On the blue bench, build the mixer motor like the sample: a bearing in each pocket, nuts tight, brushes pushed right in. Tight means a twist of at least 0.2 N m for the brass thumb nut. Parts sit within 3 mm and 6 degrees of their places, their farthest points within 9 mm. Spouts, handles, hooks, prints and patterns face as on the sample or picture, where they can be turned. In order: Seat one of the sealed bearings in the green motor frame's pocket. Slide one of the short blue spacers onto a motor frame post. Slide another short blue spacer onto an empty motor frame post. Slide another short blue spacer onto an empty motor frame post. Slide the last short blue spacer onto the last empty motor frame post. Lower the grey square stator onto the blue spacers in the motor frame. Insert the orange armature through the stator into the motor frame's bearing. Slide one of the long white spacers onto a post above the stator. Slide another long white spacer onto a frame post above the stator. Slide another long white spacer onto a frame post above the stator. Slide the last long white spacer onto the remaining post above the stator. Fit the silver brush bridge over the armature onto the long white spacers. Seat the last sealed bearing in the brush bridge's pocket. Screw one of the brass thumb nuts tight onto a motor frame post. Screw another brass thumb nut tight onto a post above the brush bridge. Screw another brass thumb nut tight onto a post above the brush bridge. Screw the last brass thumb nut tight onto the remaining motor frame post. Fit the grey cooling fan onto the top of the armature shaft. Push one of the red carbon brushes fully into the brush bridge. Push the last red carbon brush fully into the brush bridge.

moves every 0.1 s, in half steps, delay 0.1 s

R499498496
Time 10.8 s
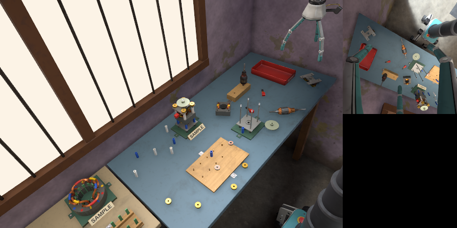C543 R626657501500600500426500432175t500404700i583548700m417548700e711571478

hold
R502498499
R506500502499502502500
R510502503499504504500
R513506506498506506500e525528493
R517508507496506505500e530530490
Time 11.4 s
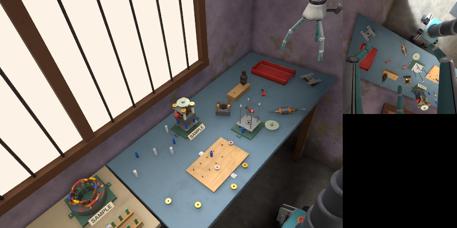C543 R627658502499600499426499433175t500404700i583548700m417548700e712573478

R518512509496506507500e533536489
R518516509495508509500e537546488
R518520509493508510500e539556489
R517526507492508512500e536568490
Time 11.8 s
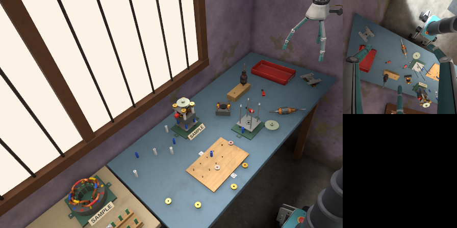C543 R630660504494600497423494436175t500404700i583548700m417548700e717578476

R512532503490506514500e536576490
R504538499489506516500e532586491
R495544496489504516500e523590494
R484550491487500517500e515598498
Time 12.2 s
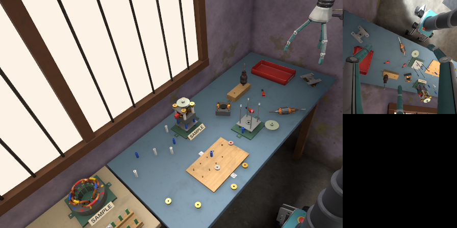C543 R632665505486599491421483440175t500404700i583548700m417548700e723589474

R469554487486498519500
R454554480484494520500e494610505
R437554473486490521500e478610512
R418552467486486521500e461608520
